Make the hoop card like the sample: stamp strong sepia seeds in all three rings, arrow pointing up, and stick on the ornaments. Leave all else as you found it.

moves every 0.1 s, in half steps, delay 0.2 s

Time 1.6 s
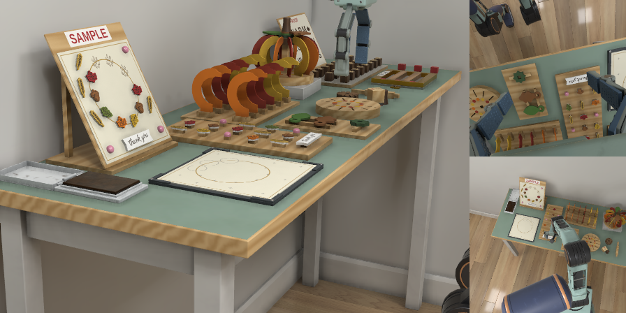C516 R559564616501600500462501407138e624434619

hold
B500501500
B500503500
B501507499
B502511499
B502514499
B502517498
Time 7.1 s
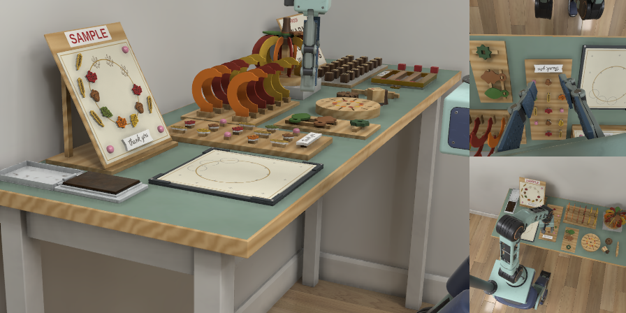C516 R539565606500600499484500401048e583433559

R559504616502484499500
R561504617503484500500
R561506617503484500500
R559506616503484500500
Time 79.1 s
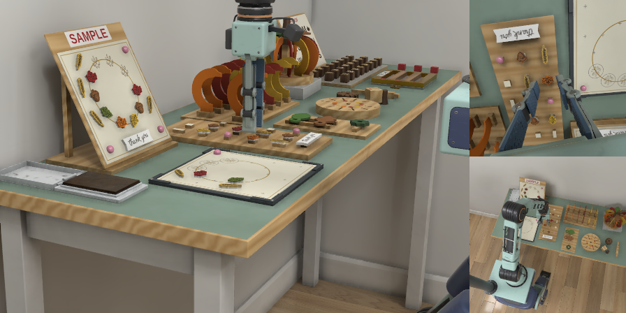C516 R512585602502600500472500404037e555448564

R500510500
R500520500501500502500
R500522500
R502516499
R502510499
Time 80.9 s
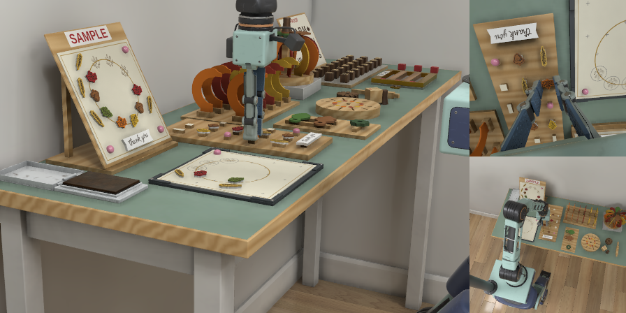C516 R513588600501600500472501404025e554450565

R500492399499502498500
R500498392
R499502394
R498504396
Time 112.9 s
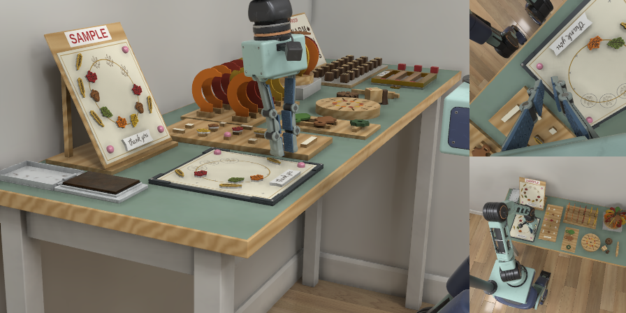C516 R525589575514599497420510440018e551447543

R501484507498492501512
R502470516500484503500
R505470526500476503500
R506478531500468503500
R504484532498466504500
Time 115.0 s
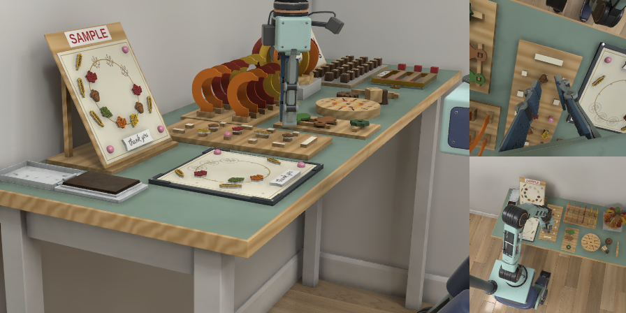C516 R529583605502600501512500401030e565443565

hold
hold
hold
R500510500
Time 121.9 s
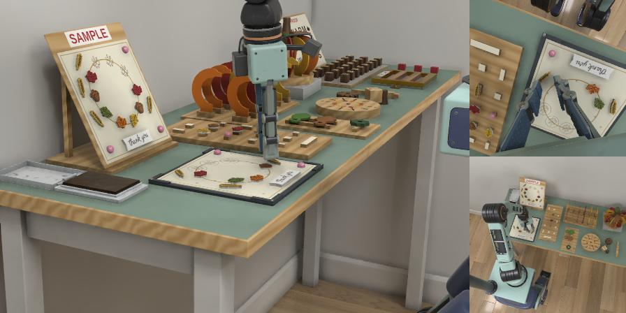C516 R518589572509599510517508402027e554445542

R501464557496524505500
R501476570495530506500
R500484578496534505500
R500490578496534505500
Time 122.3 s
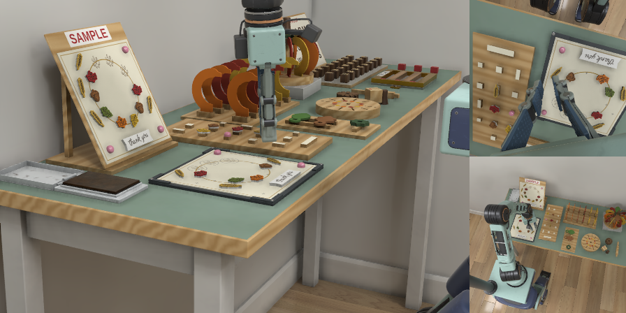C516 R518583581508599508504507400021e557443545

R499498577498534507500
R500504578498534507500
R501508573498532507500e488520540
R501512567496530505500e487522538
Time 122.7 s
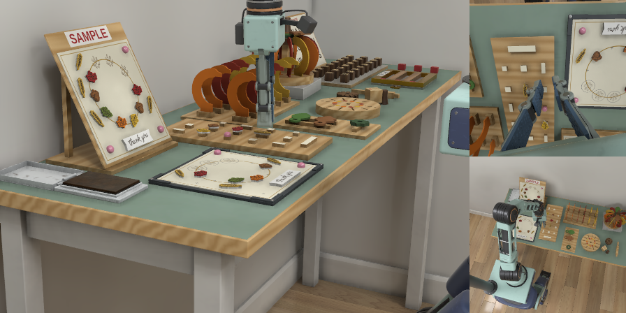C516 R518581597504600503478504402021e557444554

R501518550498522504500e487520533
R499520531498514504500e491516525
R498514514
hold
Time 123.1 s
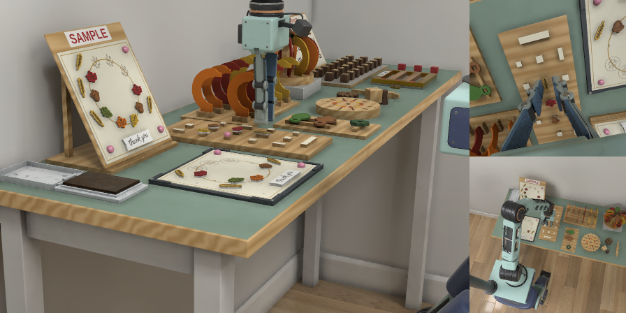C516 R518584610502600500460501408021e555449563

hold
hold
R502510499
R502520499
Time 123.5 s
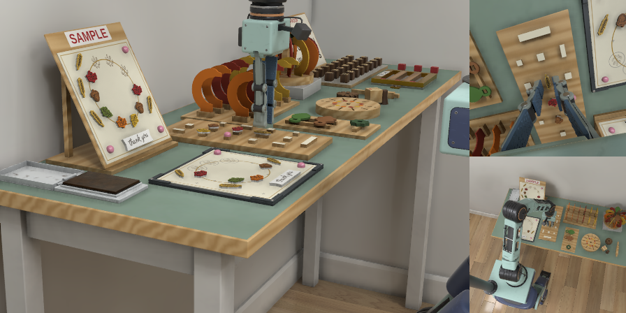C516 R518585611501600500458500409021e554450564

R500522500
R498516501
R500510500
hold
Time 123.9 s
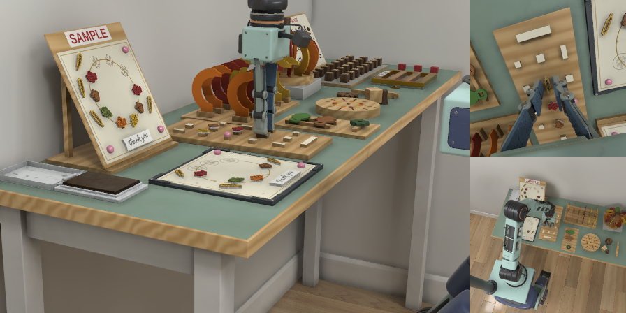C516 R518589611501600500459500409021e553452566

hold
hold
R500500500502500499487
hold
hold
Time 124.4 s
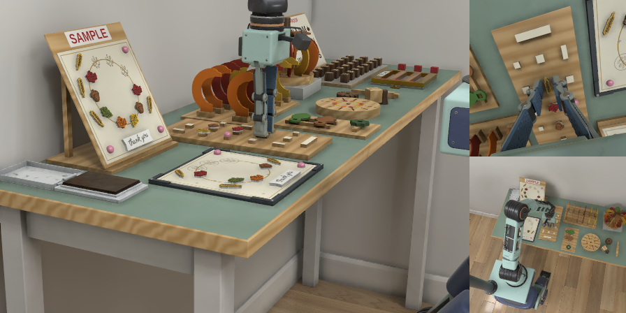C516 R518590611501600500459500409021e552452566

hold
R500500500500500500497
hold
hold
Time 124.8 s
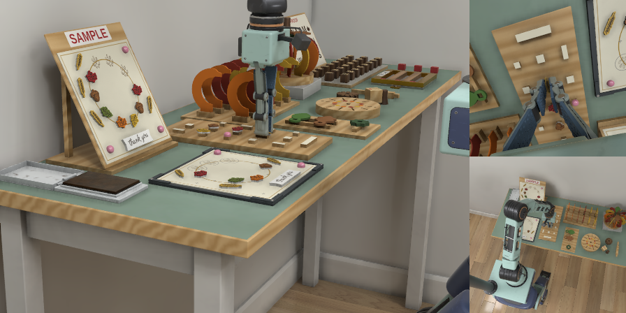C516 R518590611501600500459501409009e552452566

hold
R497490492500502500500
R491474482
R481468459500504500500
R468478429500508500500
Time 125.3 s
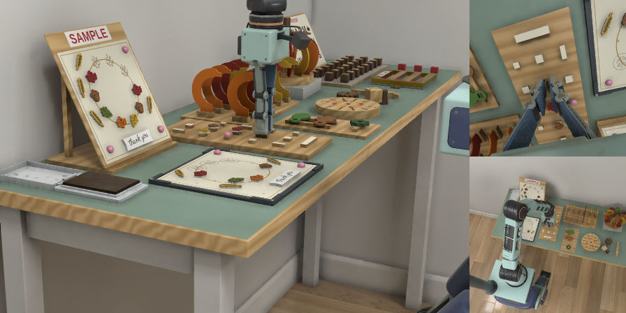C516 R517588610501600500458501409009e552452565

R460490409500512500500
R458496403500512500500
R459500405500512500500
R458500403498512501500
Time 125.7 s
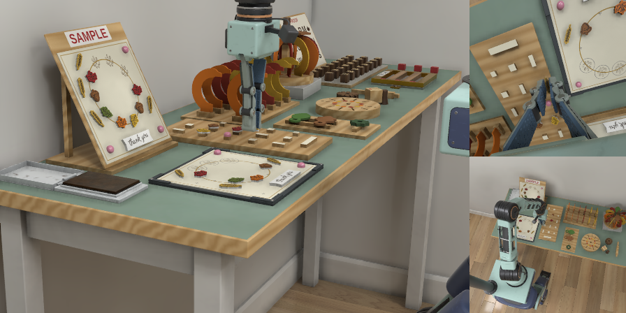C516 R511584594501600501452501412009e552448555

R458500406498512501500
R457502405497512500500
R458506406499510498500
R458508403500510500500e485512441
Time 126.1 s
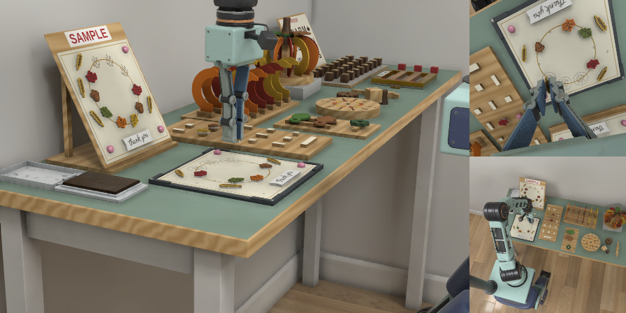C516 R502584574501600501444501417009e551447543

R461510407500510500500e485514441
R462512415498510501500e486518450
R469516430498510501500e486518463
R478516452
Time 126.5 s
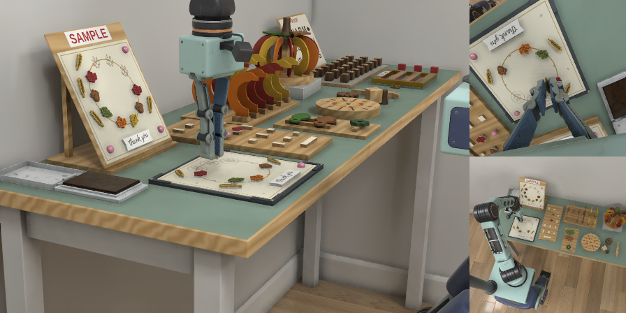C516 R494586554501600501438502422009e547450531

R488514474498504501500
R495508491
hold
hold
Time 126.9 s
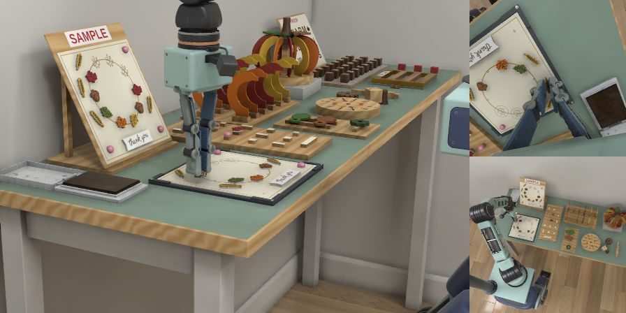C516 R490589544501600501434501425009e545453524

hold
hold
R500508500500498500500
R500516500502496499500
R500516500
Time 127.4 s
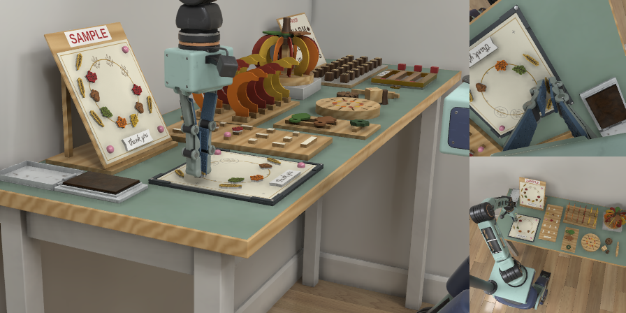C516 R490589544501600500434501425009e545453525

R499512498
R500508500
R500508500
hold
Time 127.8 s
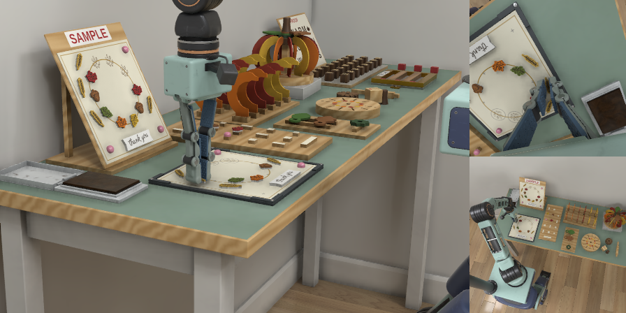C516 R490592544501600501436502423009e543455524

hold
R500502500500500500509
hold
hold
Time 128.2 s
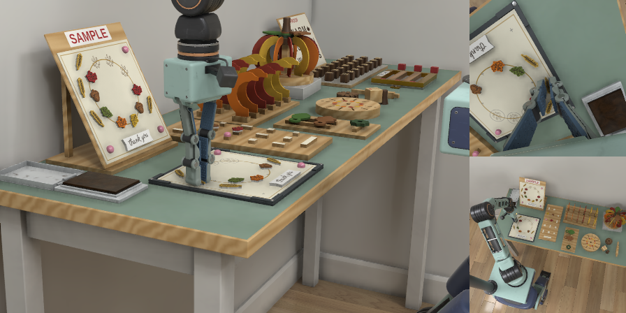C516 R490593544501600501436502423009e543456524

hold
R500500500
R500492500
R503484500499500498500
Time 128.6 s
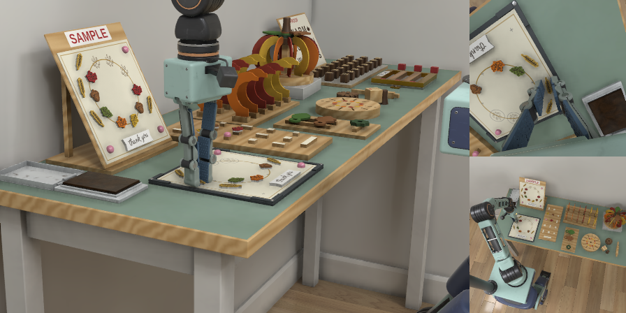C516 R490593544501600501436502423018e543456524

R512484509499500486500
R518492517500500474500
R514500512500500480500
R505504504
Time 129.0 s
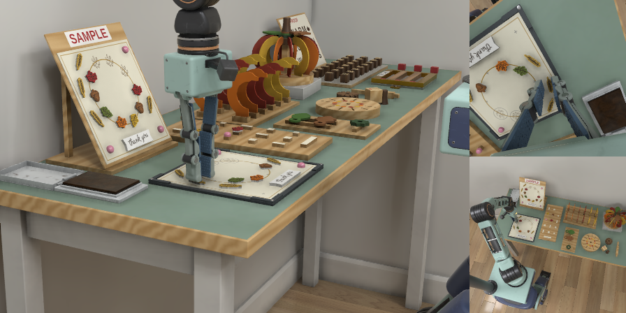C516 R491590545505600501436504423018e543455525

R501504502
R500506500
R499506498
hold
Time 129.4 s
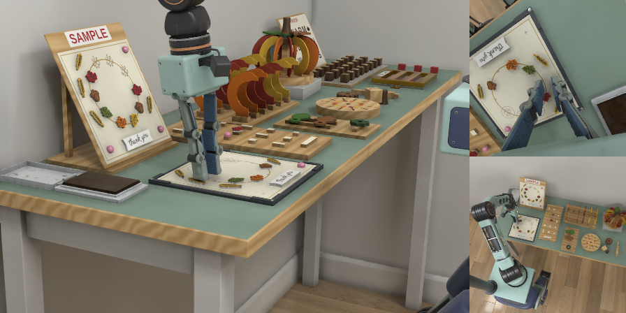C516 R493591547514599501436510423018e540458525

R500500500
R500498500
hold
R499502498
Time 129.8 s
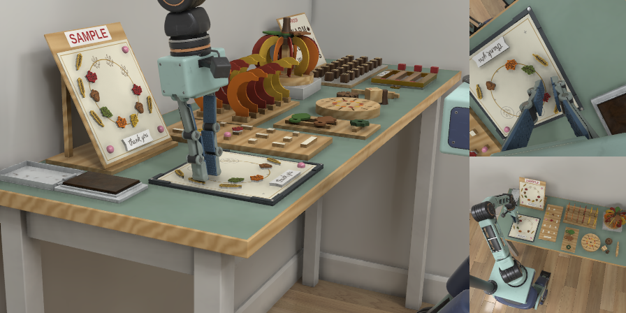C516 R493591547514599501436510423018e540458525

R500504500
hold
R502494499
R502484499
R500486500
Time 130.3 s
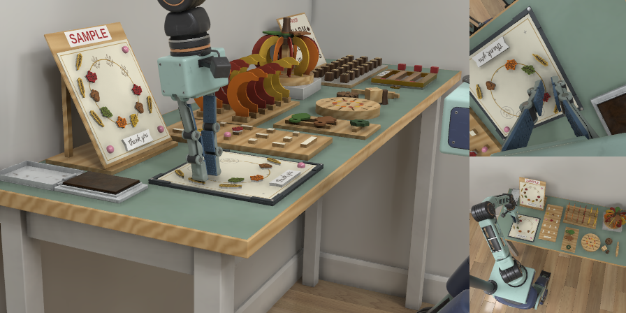C516 R493591547514599501436510423018e540458525

hold
hold
hold
R502482522500494500513
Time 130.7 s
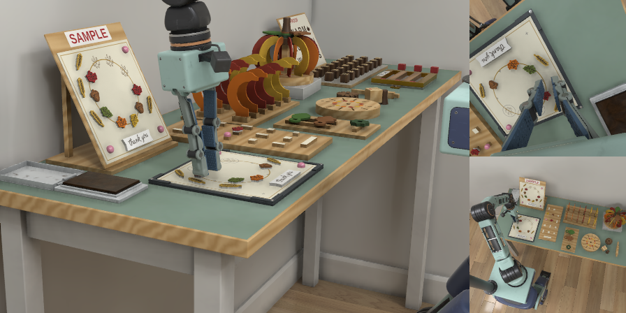C516 R493589547514599501436510423018e541457525

R501468547498486501500
R503468576498476504500
R503476596498470504500
R504484603498468504500
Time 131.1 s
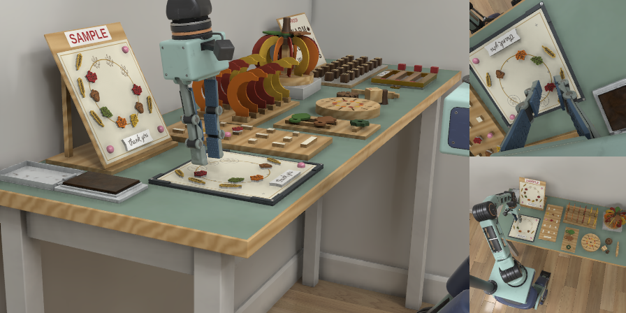C516 R493585553513599501442509419031e543455527

R502488604499468506500
R504492606499468506500
R504494606499468506500e501506557
R505498608498468504500
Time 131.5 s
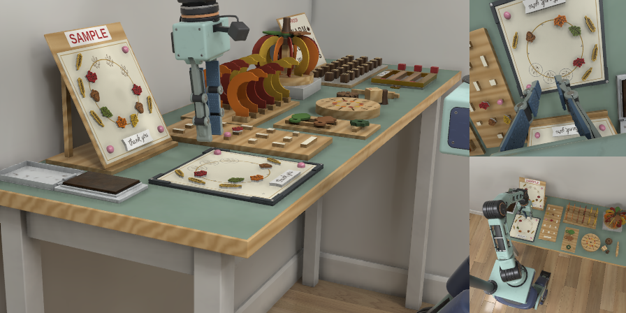C516 R493581576509600502463505407031e544453540

R504500606498468504500
R504504606499468506500
R504506603499468506500
R504510600499468506500
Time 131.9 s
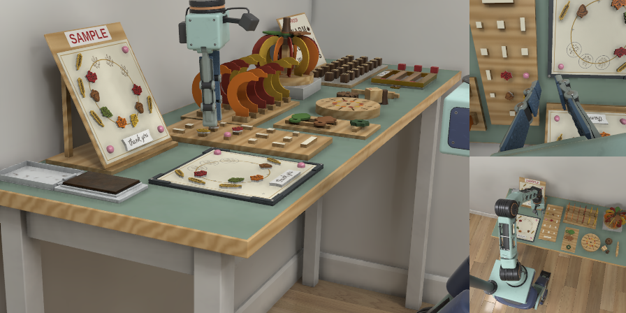C516 R493581599506600502486502401031e544455554

R503512592499472506500
R503516569498478504500
R502518542500486503500
R500512520
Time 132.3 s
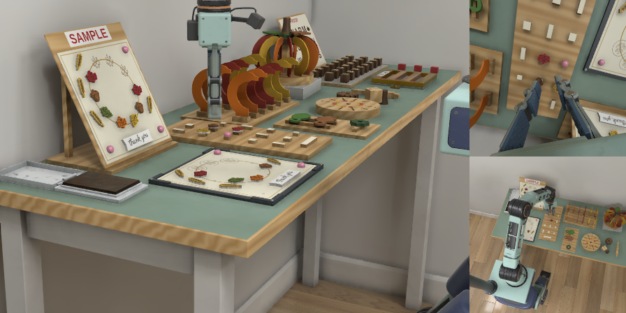C516 R494583619502600501508500400031e545461569

hold
hold
hold
R500508500
R500518497
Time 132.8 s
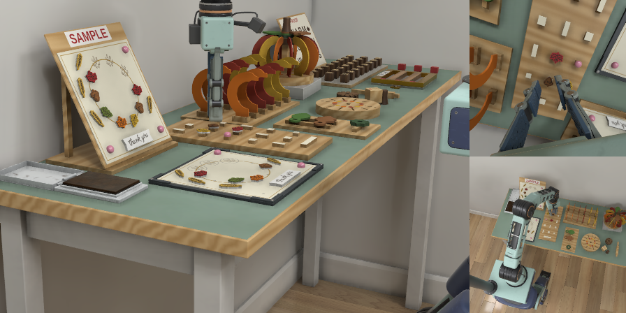C516 R494586623501600500512500401031e545463574

R500522497
R500516500
R501510502
hold
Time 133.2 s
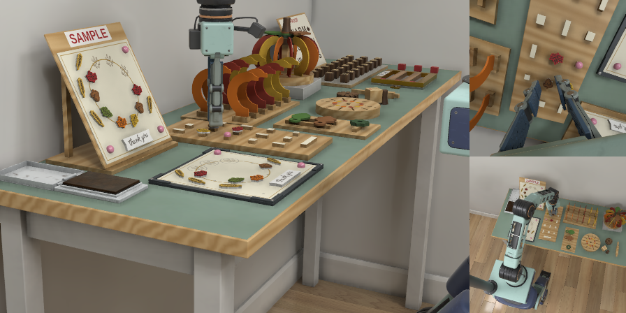C516 R494589623501600501512500401031e544465574

R500500500
hold
R500500500500500500485
R500500500
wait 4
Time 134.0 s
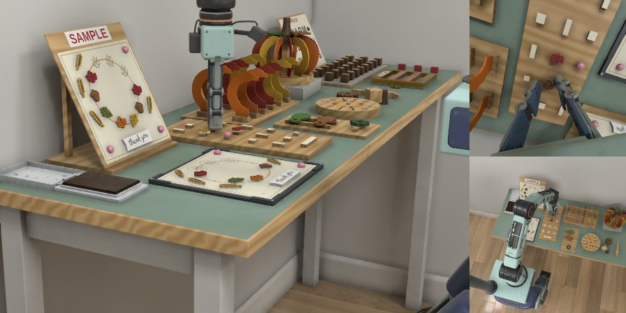C516 R494590623501600501512500401031e544465575

hold
R500500500500500500495
R500496497
R501482484
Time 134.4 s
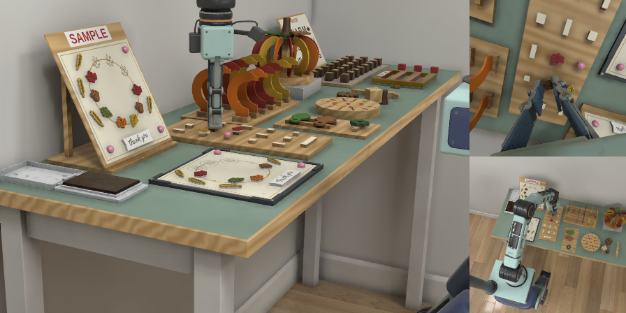C516 R494590623501600501512500401019e544465575

R500470467
R501472436
R502484408
R502494392
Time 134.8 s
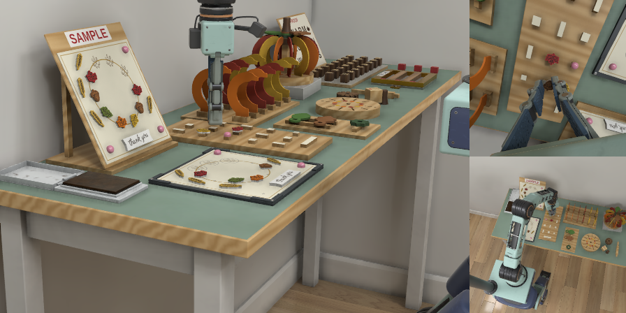C516 R494586620501600501512501401018e545462572

R502498392e503470439
R502500395497502500500e502474440
R502500395e506478445
R503502396
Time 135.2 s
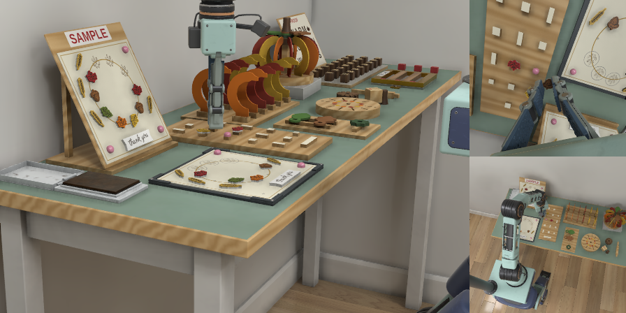C516 R495584598501600501512501401018e547454560

R504504394
R502506395
R502508395
R501510400500502500500
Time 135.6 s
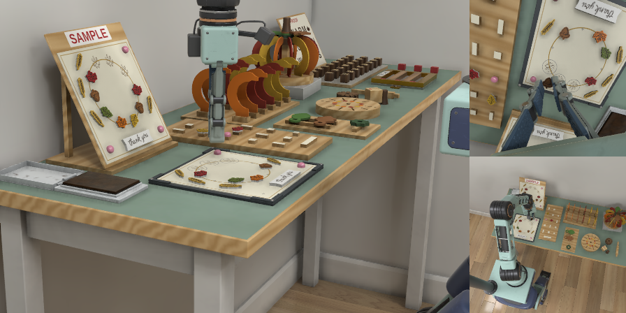C516 R496584575500600501511501401018e549449548

R501514410
R501516433
R503518458
R501512482
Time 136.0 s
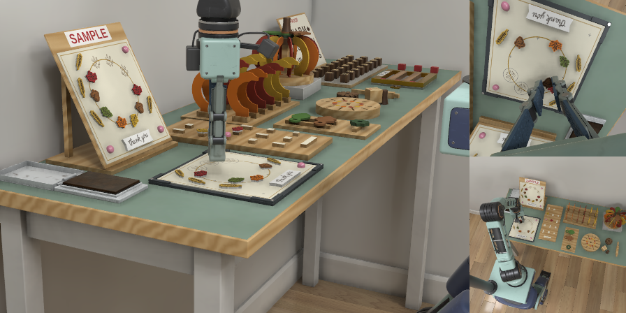C516 R497587554500600501510501401018e550448537

hold
hold
hold
R494508499499486498500
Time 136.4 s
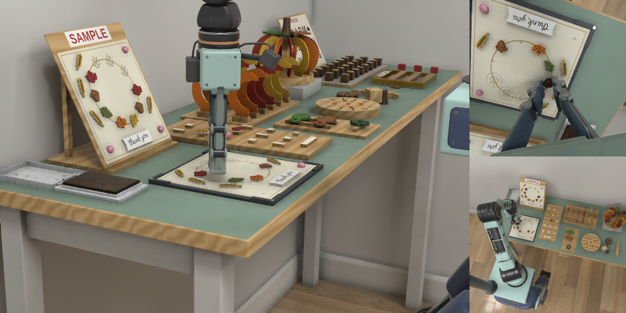C516 R497589549500600501511501401018e549449535

R489516499499476498500
R490516500500482500500
R497512500
R500508500
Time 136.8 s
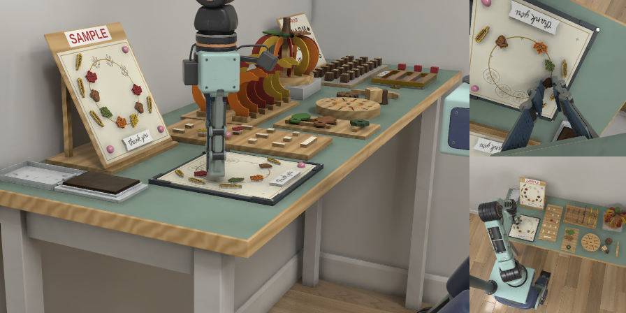C516 R496591548501600500520500402018e547450536

R501508502
hold
hold
R500508500499500498510
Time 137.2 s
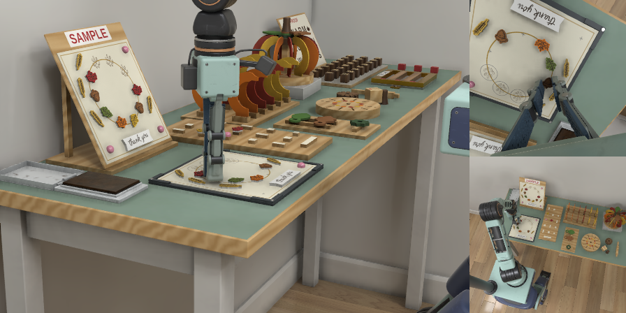C516 R495592548500600501523501403018e546451536

hold
hold
hold
R502504499
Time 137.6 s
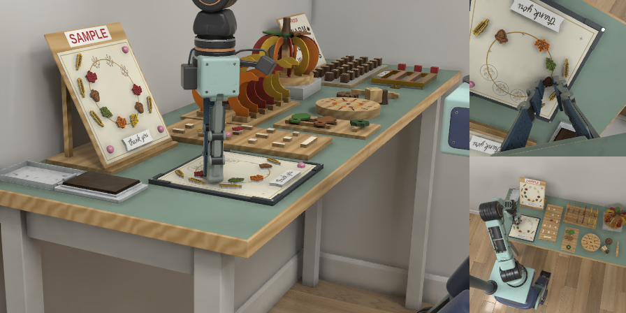C516 R495592548500600501523501403028e546451536

R502494499
R497488510504502505500
R488488527512502519500
R485494527512500521500
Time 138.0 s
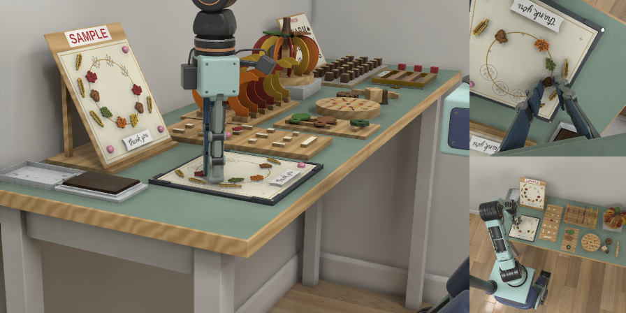C516 R496592548501600501523500403028e547451536

R493502513
R498506504502500503500
R500506500
R500504500
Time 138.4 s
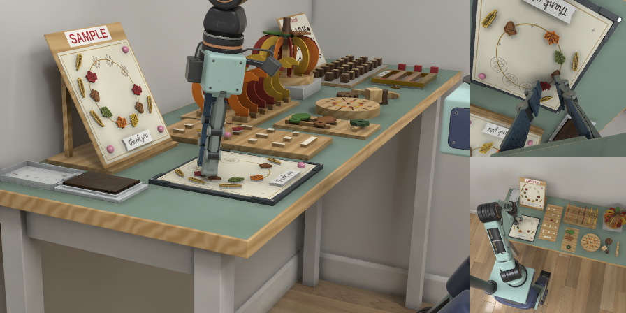C516 R493590552490599506522509403028e549448535

R500504500
R500502500
R500498500
hold
R500500500
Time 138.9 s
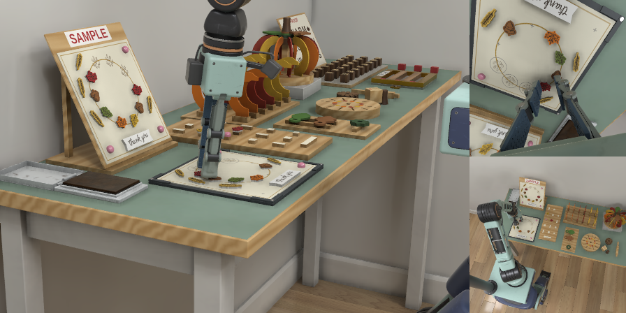C516 R493591552489599507522509403028e549449535

R500504500
R500506500
R500498500
R500488500
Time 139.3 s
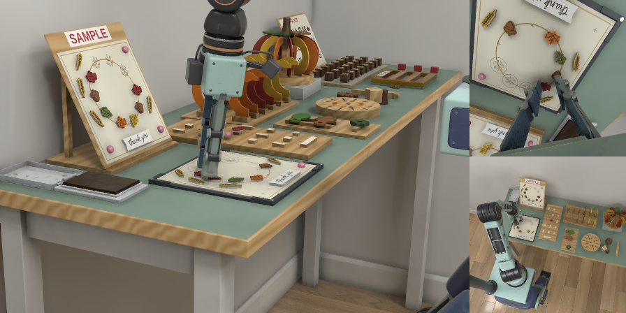C516 R493591553489599507522509403028e549449535

R500484500
hold
R500498500
hold
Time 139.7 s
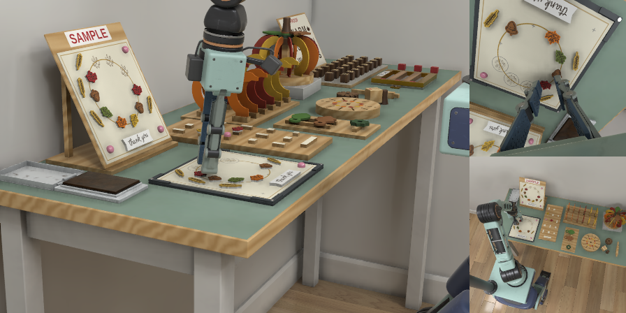C516 R493589553489599507522509403028e550448535

hold
R499484518499504498503
R496468541498512497500
R493466569496520498500
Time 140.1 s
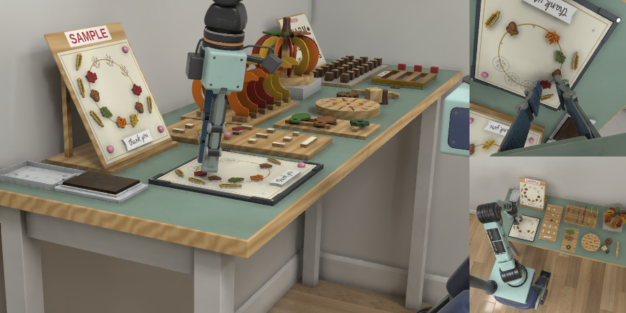C516 R493589553490599507522509403028e550447534

R493476589495524496500
R492484600495526496500e488512540
R491488603496528495500
R492494600496528495500
